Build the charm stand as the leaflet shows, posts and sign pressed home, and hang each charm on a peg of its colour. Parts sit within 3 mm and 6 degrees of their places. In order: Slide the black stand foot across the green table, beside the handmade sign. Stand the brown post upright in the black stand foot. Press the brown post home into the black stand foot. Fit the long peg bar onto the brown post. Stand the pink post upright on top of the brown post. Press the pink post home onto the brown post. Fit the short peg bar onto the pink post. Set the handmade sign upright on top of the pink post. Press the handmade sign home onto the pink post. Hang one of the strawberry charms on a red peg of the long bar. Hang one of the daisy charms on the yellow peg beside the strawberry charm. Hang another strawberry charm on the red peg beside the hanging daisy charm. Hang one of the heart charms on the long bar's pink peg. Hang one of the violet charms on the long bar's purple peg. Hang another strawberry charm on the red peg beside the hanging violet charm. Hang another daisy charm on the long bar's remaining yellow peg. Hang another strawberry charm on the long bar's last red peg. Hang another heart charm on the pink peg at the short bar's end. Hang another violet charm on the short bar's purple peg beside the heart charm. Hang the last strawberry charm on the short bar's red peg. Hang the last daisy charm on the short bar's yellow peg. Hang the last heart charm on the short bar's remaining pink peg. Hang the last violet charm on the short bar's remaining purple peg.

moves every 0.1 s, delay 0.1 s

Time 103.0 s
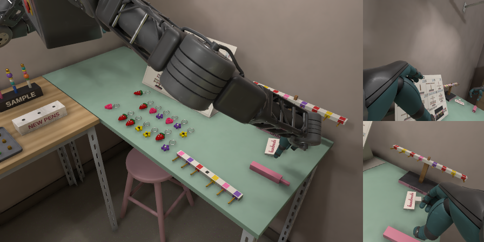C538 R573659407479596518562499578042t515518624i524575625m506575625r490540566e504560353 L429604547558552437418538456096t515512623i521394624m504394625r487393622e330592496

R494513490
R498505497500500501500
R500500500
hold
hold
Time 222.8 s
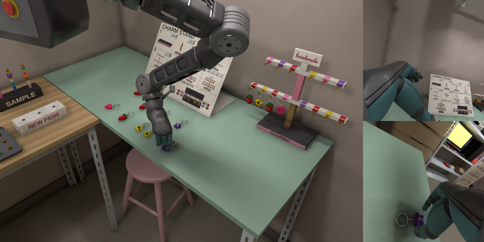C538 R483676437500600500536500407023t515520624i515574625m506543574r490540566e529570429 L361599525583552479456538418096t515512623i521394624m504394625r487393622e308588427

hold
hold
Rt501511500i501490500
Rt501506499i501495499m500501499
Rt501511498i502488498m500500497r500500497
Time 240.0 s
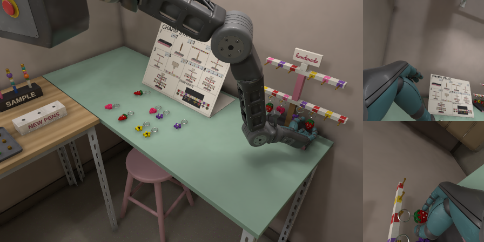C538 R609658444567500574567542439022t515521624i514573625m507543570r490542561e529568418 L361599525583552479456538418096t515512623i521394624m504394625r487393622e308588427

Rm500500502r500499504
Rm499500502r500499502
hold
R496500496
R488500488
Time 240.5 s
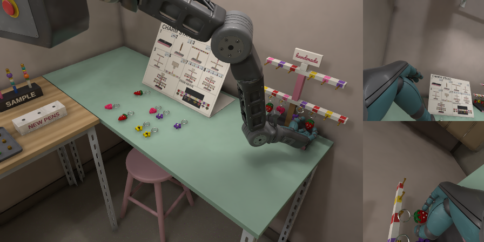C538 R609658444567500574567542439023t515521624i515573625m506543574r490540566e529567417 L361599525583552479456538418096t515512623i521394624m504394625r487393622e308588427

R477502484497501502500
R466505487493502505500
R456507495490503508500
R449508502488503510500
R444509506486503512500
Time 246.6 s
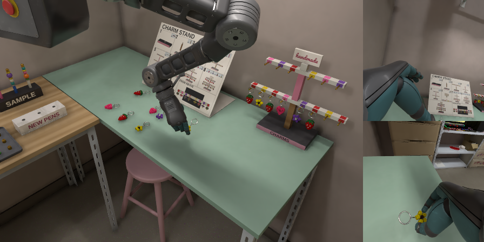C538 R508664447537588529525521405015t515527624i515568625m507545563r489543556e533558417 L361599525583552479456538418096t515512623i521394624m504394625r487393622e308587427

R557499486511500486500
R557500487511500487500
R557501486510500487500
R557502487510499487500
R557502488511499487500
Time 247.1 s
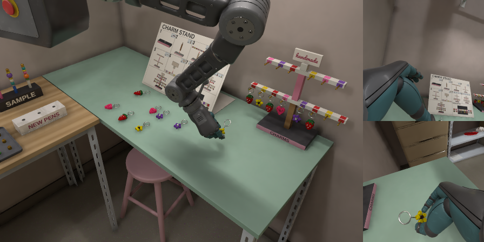C538 R537663441555571544531532410015t515527624i515568625m507545563r489543556e532550405 L361599525583552479456538418096t515512623i521394624m504394625r487393622e308587427

R557502488511499487500
R557501488511498487500
R558501489511498487500
R558500489512498487500
R558499490512497487500
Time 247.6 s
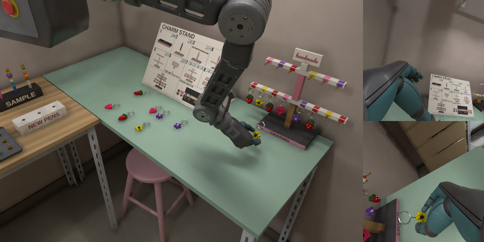C538 R567663436567546558542541419015t515527624i515568625m507545563r489543556e532549403 L361599525583552479456538418096t515512623i521394624m504394625r487393622e308587427

R558497490512497487500e501508509
R558495490512497488500
R558493492513496488500
R557491492513496488500
R554488493513496488500
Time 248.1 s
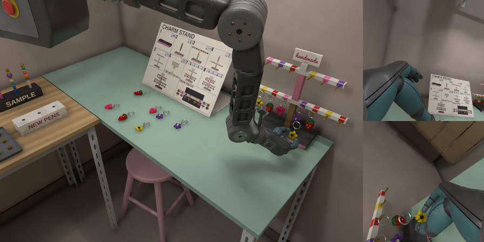C538 R597659432570517570557547432015t515527624i515568625m507545563r489543556e531556407 L361599525583552479456538418096t515512623i521394624m504394625r487393622e308588427

R545488495512496490500
R533490496509497492500
R518494498505499496500
hold
hold
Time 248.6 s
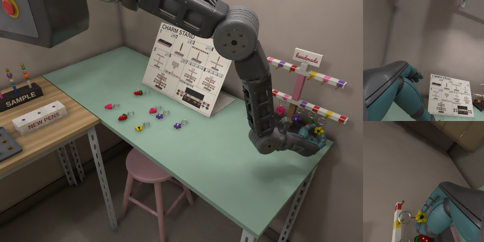C538 R611654431567500574565548441015t515527624i515568625m507545563r489543556e530562411 L361599525583552479456538418096t515512623i521394624m504394625r487393622e308588427

R500500500500500500500
R500500500
hold
R502501502
R506501506499501499500
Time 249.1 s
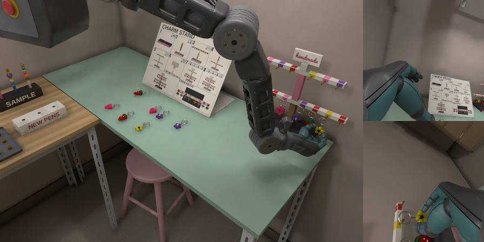C538 R612654431567500574565548441015t515527624i515568625m507545563r489543556e530563411 L361599525583552479456538418096t515512623i521394624m504394625r487393622e308588427

R509501510
R510501512
R510501511
R509502509
R505505507
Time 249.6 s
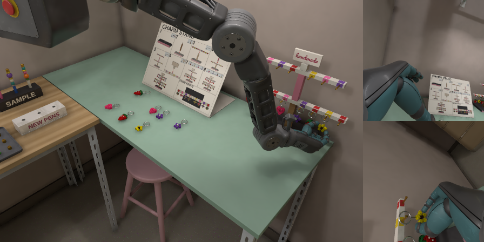C538 R616655436568500574565547440015t515527624i515568625m507545563r489543556e529566414 L361599525583552479456538418096t515512623i521394624m504394625r487393622e308588427

R502508503
R500508500t500507499i501493499
Rt500501500i500499500
R500501500t500498500i500502500
Rt500496500i500504500
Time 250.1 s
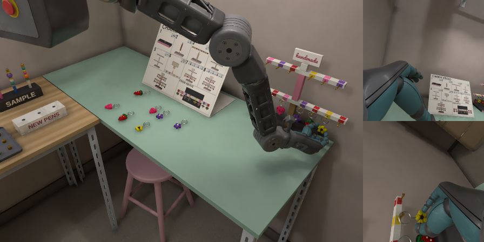C538 R617658436568500574565547440017t515525625i514570625m507545563r489543556e528569416 L361599525583552479456538418096t515512623i521394624m504394625r487393622e308588427

hold
Rt500497500m500500501r500500501
Rt500498500m500499505r500499505
Rt500498500m500499506
Rm500500506r501499505
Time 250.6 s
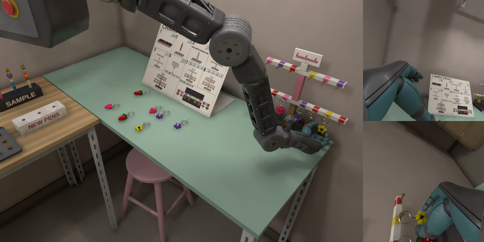C538 R617658437568500574565547440022t515521624i514573625m507544567r489542560e528569416 L361599525583552479456538418096t515512623i521394624m504394625r487393622e308588427

Rm500500506r501499505
Rm500500502r500499504
Rm500500502r500499503
Rm500500502r500499502
R499500499
R492500491
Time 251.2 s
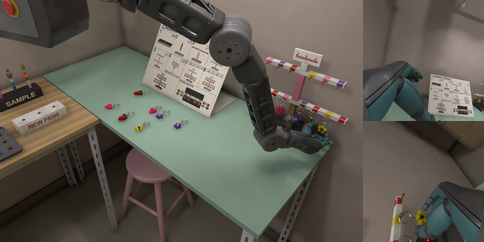C538 R617658437568500574565547440023t515521624i514573625m507544573r490540566e528569416 L361599525583552479456538418096t515512623i521394624m504394625r487393622e308588427

R482501485499500501500m500500501
R469504488496500504500
R459507499493501508500
R451509510491501511500e508473489
R447510516489501513500
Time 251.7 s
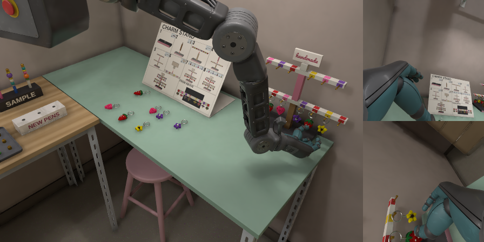C538 R603660433568510572561548436023t515521624i514573625m507544574r490540566e531559409 L361599525583552479456538418096t515512623i521394624m504394625r487393622e308588427

R444509518489501514500
R444508519489501514500
R444506519489500514500
R444505520489499513500
R444503520489499513500
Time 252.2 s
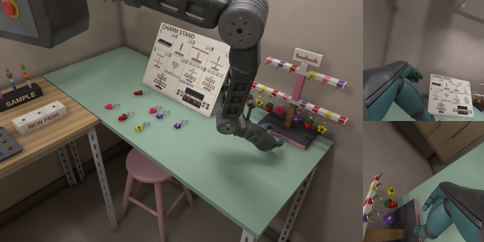C538 R575665442564539566548547426023t515521624i514573625m507544574r490540566e532551405 L361599525583552479456538418096t515512623i521394624m504394625r487393622e308588427

R444503520490500513500
R445502520490500513500
R444502520490499513500
R444501520490499513500e503503514
R445500520490499513500
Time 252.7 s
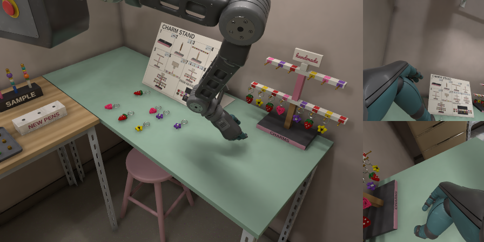C538 R546667451551564557538543418023t515521624i514573625m507544574r490540566e533551408 L361599525583552479456538418096t515512623i521394624m504394625r487393622e308588427

R445499521490499513500
R444499519490499513500
R444499519490499513500
R445499520490499512500
R445498520490499513500
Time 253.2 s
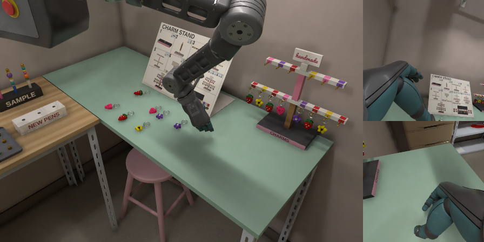C538 R517667460534583545531535412023t515521624i514573625m507544574r490540566e533557419 L361599525583552479456538418096t515512623i521394624m504394625r487393622e308588427

R445498519490498513500
R444498518489498513500
R444498518489498513500e492516540
R444498519489498513500
R445498518489498513500
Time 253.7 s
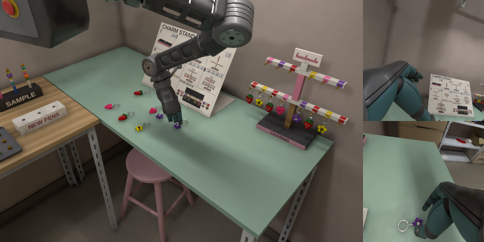C538 R488666469513595529527525407023t515521624i514573625m507544574r490540566e530566438 L361599525583552479456538418096t515512623i521394624m504394625r487393622e308587427

R444499516489497514500
R444499516489497514500
R444499516488497514500
R444500515488497514500
R443500514488497515500
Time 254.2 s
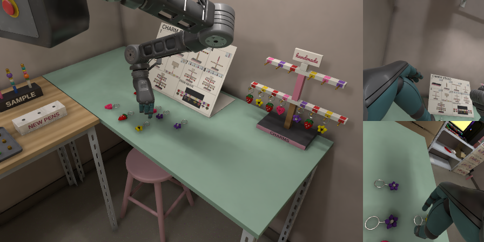C538 R459666476489599509527512405023t515521624i514573625m507544574r490540566e519576455 L361599525583552479456538418096t515512623i521394624m504394625r487393622e308588427

R446501513488497514500
R454501511489497512500
R465501508492497509500
R481500504495498505500
hold
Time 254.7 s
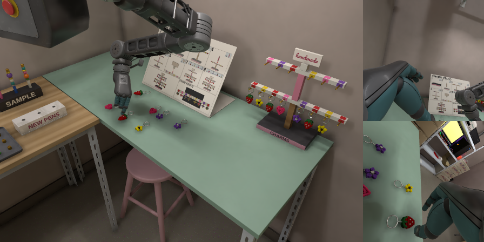C538 R435666481470595491531500405023t515520624i514573625m507544574r490540566e506584466 L361599525583552479456538418096t515512623i521394624m504394625r487393622e308588427

hold
hold
R503508501
R506516501
R507522501
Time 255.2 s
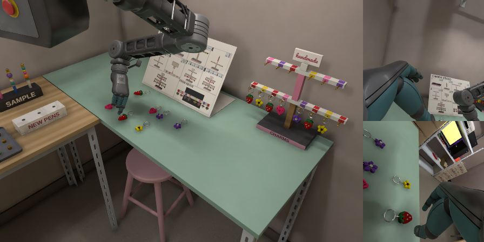C538 R436668481470595490531500405023t515520624i514573625m507544574r490540566e506585466 L361599525583552479456538418096t515512623i521394624m504394625r487393622e308588427

R507523501
R504520501
R503515501
R501508500
hold
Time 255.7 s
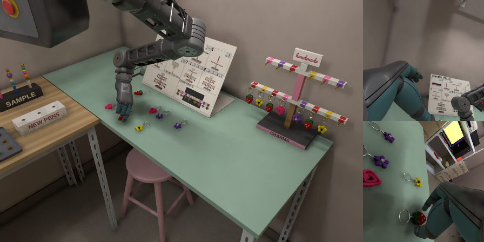C538 R438677482470595490531500405023t515520624i514573625m507544574r490540566e503587465 L361599525583552479456538418096t515512623i521394624m504394625r487393622e308587427

Rt501506500i501494500
Rt501510500
Rt500505500i500494500
Rt500505500i500494500
Rt501503499i501494499
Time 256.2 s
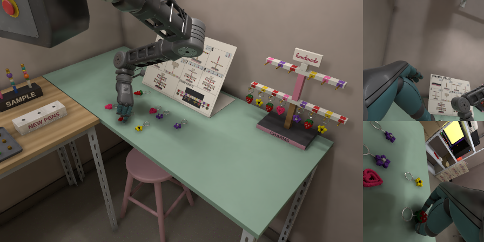C538 R438677482470595490531500405016t514526625i514570626m507544574r490540566e504587465 L361599525583552479456538418096t515512623i521394624m504394625r487393622e308588427

Rt502509497i502490497m500500498r500501498
Rt502514496i503485496m500500497r500500497
Rt501514496m500500497r500500497
Rm500500497r500500497
Rm500500497r500500497
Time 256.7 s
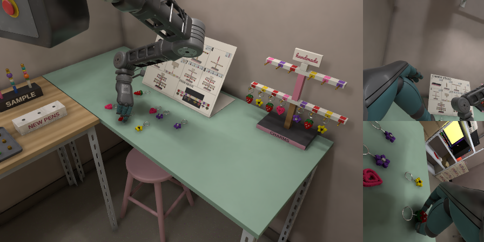C538 R438677481470595489531499405014t515527624i515569625m507544570r490540562e503587465 L361599525583552479456538418096t515512623i521394624m504394625r487393622e308588427

Rt501513497m500500497r500500497
hold
Rm500500497r500501497
hold
R501496500501500500500m500500497r500501498e504495501
R503486499502500500500e510491500
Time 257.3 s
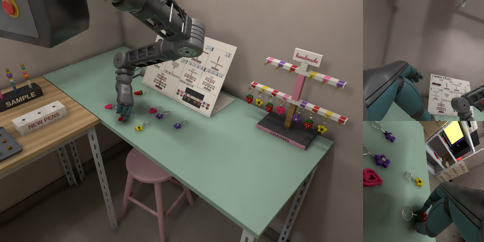C538 R438677481470595489531499405014t515527624i515569625m507544566r490541558e504587465 L361599525583552479456538418096t515512623i521394624m504394625r487393622e308587427

R513479495505500497500t501511498i501488497m500501498r500501499
R529478488509500493500t501506499i500492498r500501499
R542481481513500490500t501505499i500494499
R549483478514500489500m500500501r500500501
R550486477514500488500t500506499
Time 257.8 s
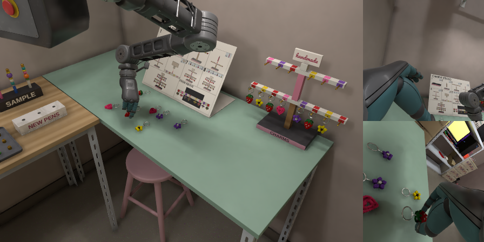C538 R451668477479598504532510406015t516526624i515569625m507545563r490543556e519577455 L361599525583552479456538418096t515512623i521394624m504394625r487393622e308588427

R551488477514500488500
R552490476514501489500
R552492476513501489500
R552493476513500489500m500500501
R552495477512500489500
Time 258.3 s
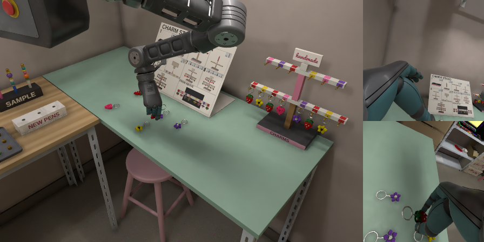C538 R477663466498596527535526410015t515526624i515569626m507545564r490542557e531563432 L361599525583552479456538418096t515512623i521394624m504394625r487393622e308588427

R553496476512500490500
R553497476511501490500
R552498477511501490500
R552499477511501490500
R553499477511500491500t499506498
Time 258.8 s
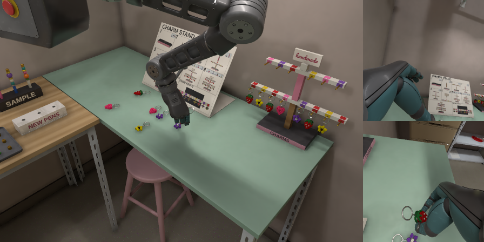C538 R504661455514588546540538416015t515526624i515569626m507545565r490542557e533550408 L361599525583552479456538418096t515512623i521394624m504394625r487393622e308588427

R554499477510500491500
R554500478509501491500
R554501479509501491500t500506499
R554501479509501491500
R554500479509500491500
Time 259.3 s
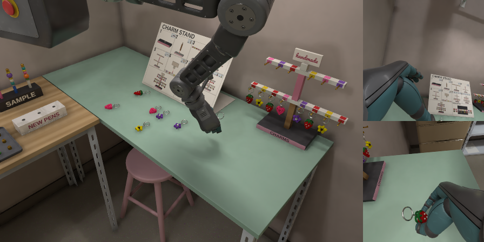C538 R532660445527575560545545423015t514526624i515569626m507545565r490542557e530539393 L361599525583552479456538418096t515512623i521394624m504394625r487393622e308588427

R554500480509501491500t501506499
R554500481509501492500
R554501482508501492500
R555500482508501492500t500507499i501492498
R555500483508501492500t500506499i501493498m500500499
